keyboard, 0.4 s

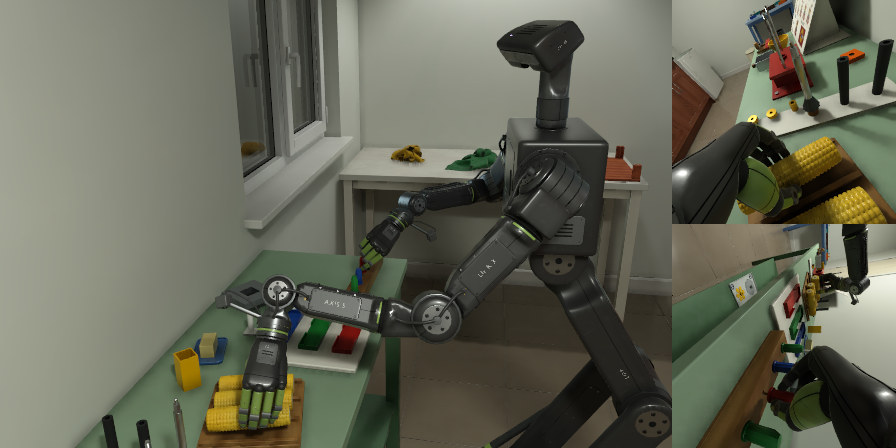R 59 676 1545, -64 75 17, -26 -1 -96, 3, tips 15 34 124, 16 60 125, 6 44 68, -10 40 61, -21 40 55. L -183 687 916, -23 97 0, 0 0 100, 37, tips 16 -22 124, 20 -74 126, 4 -74 125, -13 -73 122, -28 -71 109. Base. Camera 743, -1 34 94, 100 3 0

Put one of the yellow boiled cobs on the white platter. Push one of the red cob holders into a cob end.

R> a4 r54 s6 k6 e1 l1 x3 middle 0 0 -3 ring 0 1 -1 little 0 1 -2 L> d19 r46 w50 i5 e14 j6 x15 little 0 1 0
